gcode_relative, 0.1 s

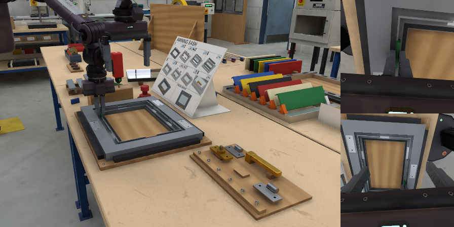R 377 -245 267, 0 0 -100, -96 26 0, 110. L 419 -21 51, 0 0 -100, 92 -40 0, 6. Base. Camera -175 -889 452, 70 61 -37, 66 -75 0

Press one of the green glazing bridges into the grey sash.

T2 G91 G1 X0.0 Y0.0 Z0.0 A0.2 B-0.1 C0.0 S26.4
